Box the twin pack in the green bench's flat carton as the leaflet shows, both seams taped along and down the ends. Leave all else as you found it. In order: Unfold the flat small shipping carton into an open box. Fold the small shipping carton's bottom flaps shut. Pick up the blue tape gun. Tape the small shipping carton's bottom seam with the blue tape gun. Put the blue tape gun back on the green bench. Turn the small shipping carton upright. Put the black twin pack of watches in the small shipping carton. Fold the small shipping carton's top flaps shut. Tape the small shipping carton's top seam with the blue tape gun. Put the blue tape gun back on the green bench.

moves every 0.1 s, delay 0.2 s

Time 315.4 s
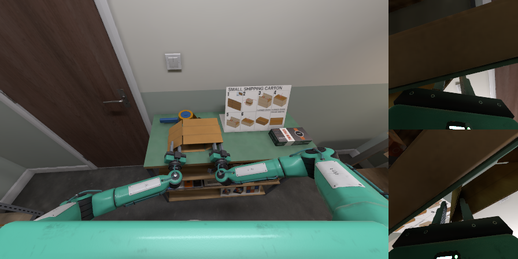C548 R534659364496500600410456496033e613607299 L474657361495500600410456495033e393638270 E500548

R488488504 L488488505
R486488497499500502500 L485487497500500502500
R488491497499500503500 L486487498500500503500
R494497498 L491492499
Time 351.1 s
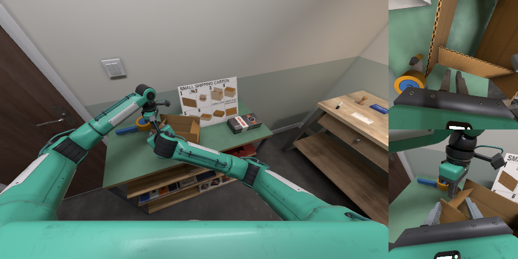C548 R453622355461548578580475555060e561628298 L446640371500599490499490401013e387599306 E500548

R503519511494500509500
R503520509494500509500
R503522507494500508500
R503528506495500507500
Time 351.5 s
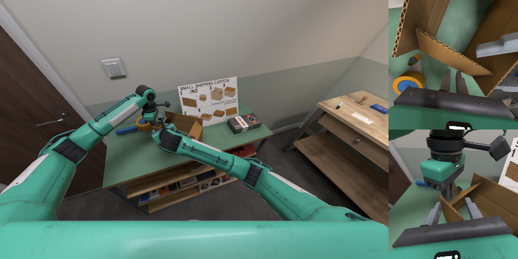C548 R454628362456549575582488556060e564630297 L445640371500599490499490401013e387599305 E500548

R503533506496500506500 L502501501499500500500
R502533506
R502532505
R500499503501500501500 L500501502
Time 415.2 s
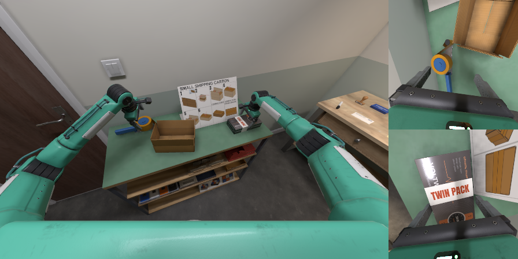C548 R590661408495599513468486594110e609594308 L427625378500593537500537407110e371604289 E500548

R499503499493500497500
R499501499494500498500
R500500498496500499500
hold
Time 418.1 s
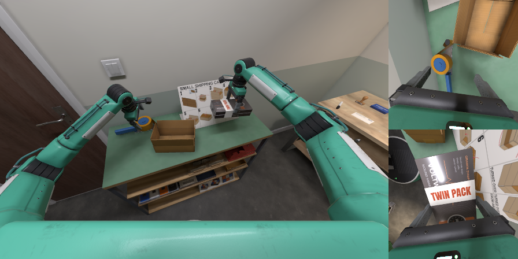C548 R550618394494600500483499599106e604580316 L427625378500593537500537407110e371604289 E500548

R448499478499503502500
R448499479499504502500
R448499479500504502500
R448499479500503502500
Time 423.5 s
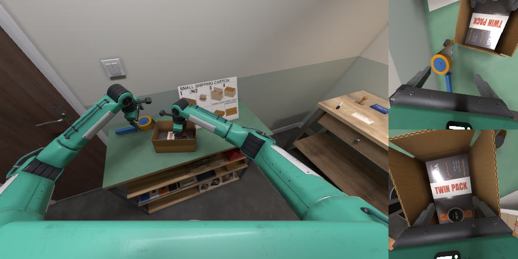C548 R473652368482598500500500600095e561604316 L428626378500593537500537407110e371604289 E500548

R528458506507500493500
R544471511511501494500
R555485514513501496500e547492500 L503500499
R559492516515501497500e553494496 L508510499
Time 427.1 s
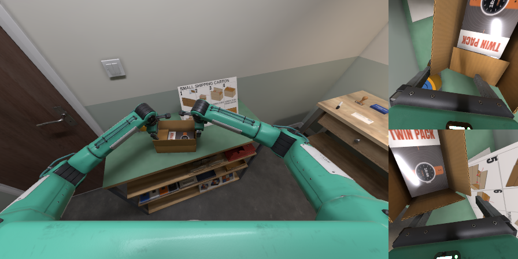C548 R506643379499593537499463593110e589600315 L446649378500593537500537407109e383615291 E500548

R485511499
R490514499
R494515499
R497513499
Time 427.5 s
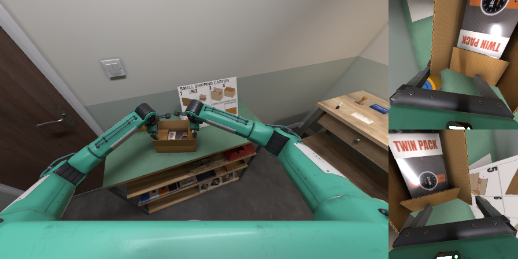C548 R499646379500593537498463593109e583601316 L446649378499593537500537407109e383615291 E500548

R499510499
R500506499
hold
hold
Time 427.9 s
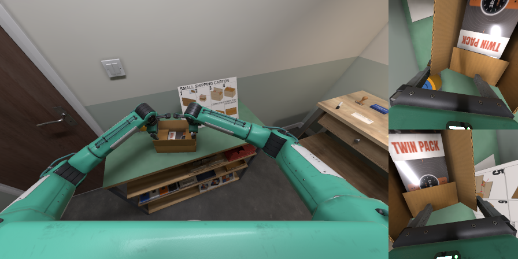C548 R498649379499593537498463593109e582602316 L446649378499593537500537407109e383615291 E500548

R500505499 L502505499
R500506499501500501489 L502506499501499499489
R501506497 L502507497
R501506495501501500485e502501499 L502506495501499500487
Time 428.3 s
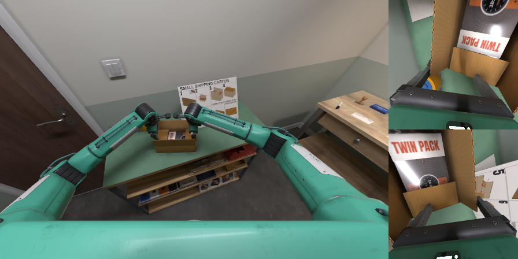C548 R498649379499593537498463593109e582602316 L446649378500593536500536407107e383615291 E500548

R501507493 L502507493
R500507493500500501490 L501506493501499500491
R500507491500500501500 L501507491
R501507492501500500491 L501506493501500499492
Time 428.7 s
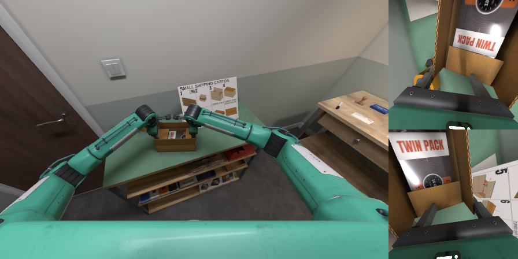C548 R498651377500593537498463593078e583602316 L446650376499593536501536407076e383616290 E500548

R501507492 L501507493
R500507494500500500500 L501506494
hold
hold
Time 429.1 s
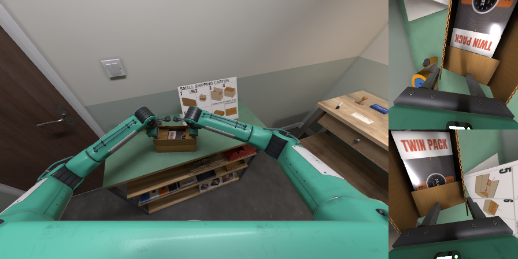C548 R498651375500593538498462593067e584603315 L446651374500593537501537407067e382617289 E500548

R501506496
hold
R500506496499500500493 L501506496500500500493
R500507495 L501507495
R500507494499500501486 L501507495500500500486
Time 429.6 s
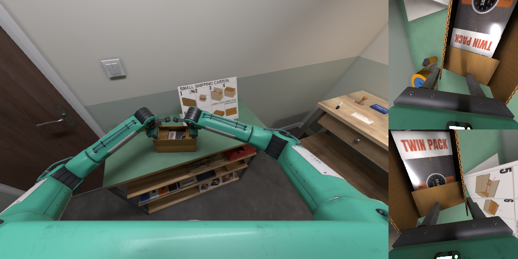C548 R498651375499593538498462592067e584603315 L446651374500593537501537407067e381617288 E500548

R500508493497500501500 L501508494497500500500
R501508494494500500492 L501508495494500500493
R501510493490500500500 L501509494490500500500
R501505495487500500518 L501510495487500500497
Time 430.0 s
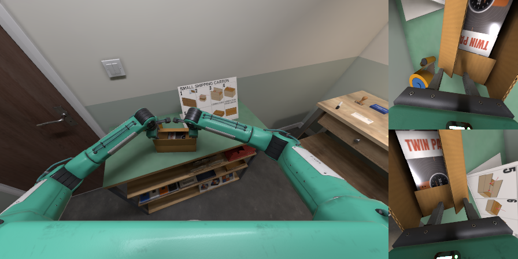C548 R498652373499593536499464593048e584604315 L446652372500593536501536407048e381617288 E500548

R500483498489501501500 L501510495486500500500
R497459500493503505500 L501510496485499499494
R489454490493511516500 L501509497482499499500
R481463476491518527500 L501508500481500500489
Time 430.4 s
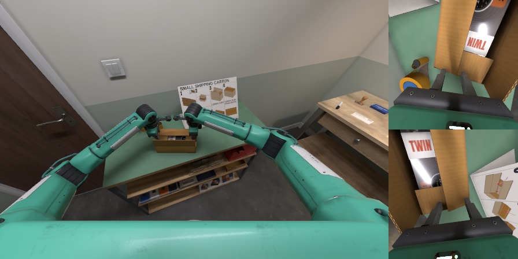C548 R498650372499598522499478598060e581602316 L447653371500598520501520402038e384616292 E500548

R473476469497522531500 L502507503485500500500
R464484468506524530500 L502508503489500500488
R456493470516524526500 L501508504493500500500
R453498472523524522500 L501509503496500500500
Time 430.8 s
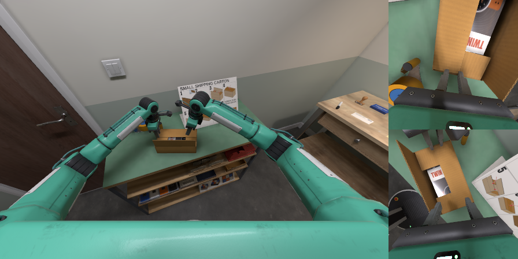C548 R490634364471594518526490596060e586607312 L446654372500600496501496400021e391613300 E500548

R454499473525523520500
R460498475524522518500 L500509501499500500500
R468498480519518514500
R478499485514512509500
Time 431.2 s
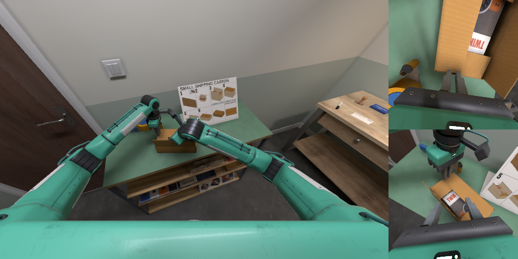C548 R471632353455570556562480576060e581626300 L447654374500600490501490401011e395612303 E500548

R489500492508506505500
hold
hold
hold
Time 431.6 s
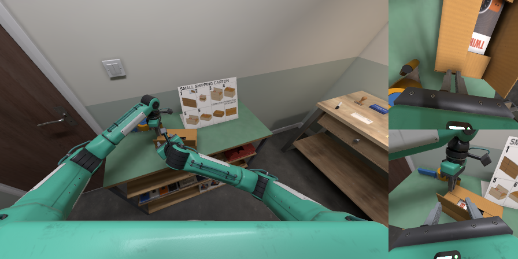C548 R462631346459549577578476557060e570637289 L447654374501599490501490401011e395612304 E500548

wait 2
R500500501
hold
R500500501
hold
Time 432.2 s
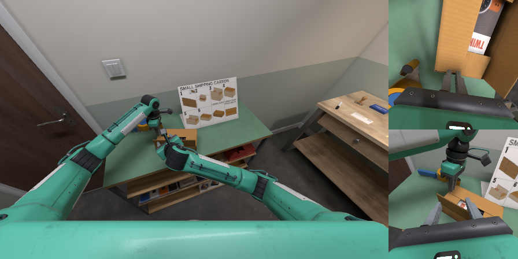C548 R461631346459549577578476557060e570637289 L447654374500599490501490401011e395612303 E500548

hold
R493508501501502499500
R485515504502503498500
R484515511501502498500
R489510519500501499500e489495507
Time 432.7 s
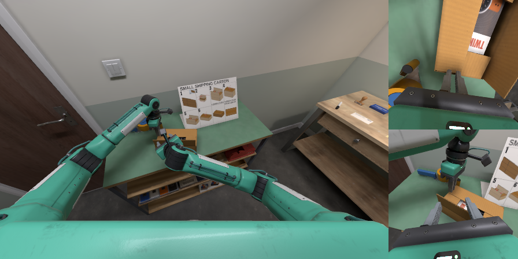C548 R460632347460548578579475556060e568638289 L447654374500599490501490401011e395612303 E500548

R496507523500501500500e495493509
R500505523499501501500e499494508
R502506522498500503500
R503507522498500504500
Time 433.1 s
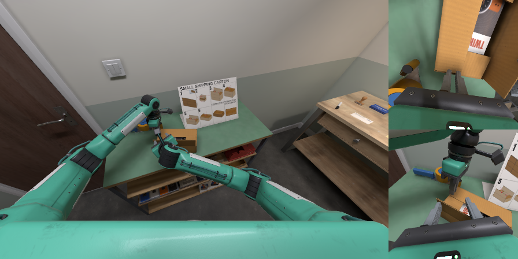C548 R455637354463548579580473554060e563636291 L447654374501599490501490401011e395612303 E500548

R503512520497500505500
R503516518495501507500
R503520515494501508500
R503523512494501507500
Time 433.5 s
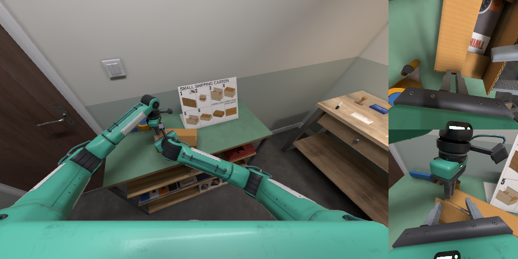C548 R455640362459549577581480555060e564635292 L447654374501600490501490400012e395612303 E500548

R503523509495501507500
R503522506495500507500
R502519504496500504500e504502498
R502515503
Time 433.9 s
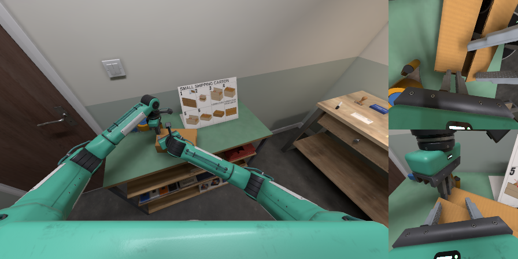C548 R456648367454549574583495556060e565637289 L447654374501600490501490400012e395612303 E500548

R502510502499500500500
hold
R502509500
hold
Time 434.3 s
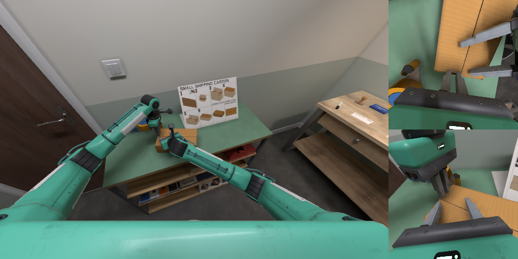C548 R456651369451548572583500556060e566638289 L447654374500600490501490400012e395612303 E500548

L500507499
L500496499
L498485500499497500540e495489504
L490479502498485499500e486480505
L481481503497472499500e485484502
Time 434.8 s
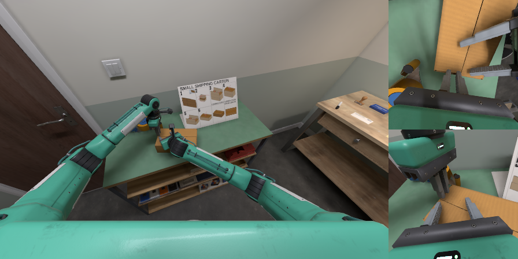C548 R456651369451548572583500556060e566638288 L447652374500599490502490401013e394610304 E500548

L476488504499465502500
L475493506501462505500
L476496507503461506500
L475497507504461506500
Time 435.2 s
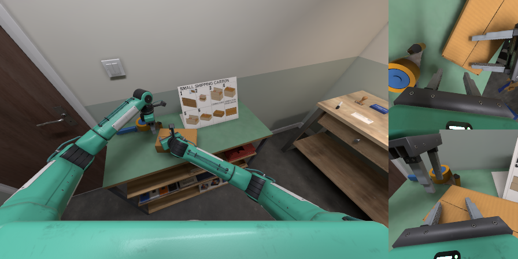C548 R456651368451548572583500556060e566638288 L439646376504599489542489410052e389607303 E500548

L475497506504461505500
L476497507505461504500
L476497507506461502500
L475498507506461500500
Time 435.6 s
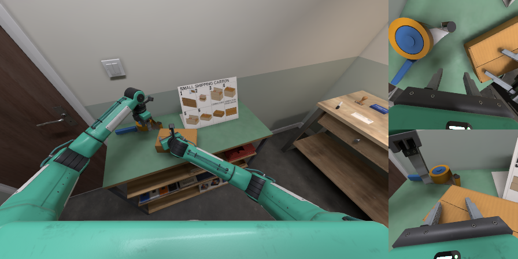C548 R456651368451548572583500556060e566638288 L429645379501600496581497442052e386608300 E500548

L475499508505461497500
L476500507504461495500
L476500507504461493500
L476501507503462490500
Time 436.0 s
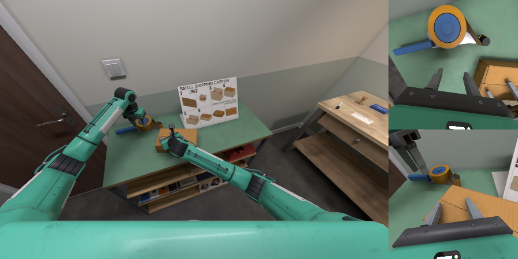C548 R456651368451548572583500556060e566638288 L418644382502600505600499497052e383610296 E500548

L476502507501463488500
L477503507500463486500
L478504507498464483500e500505494
L479503506496466481500
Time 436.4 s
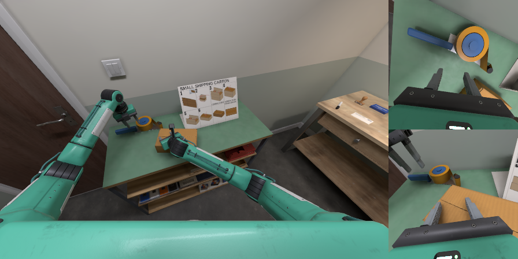C548 R456651368451548572583500556060e566638288 L408644386511599512585484551052e382614291 E500548

L479503506493467480500
L480504506491468479500
L481503506489469479500
L482503505487471479500
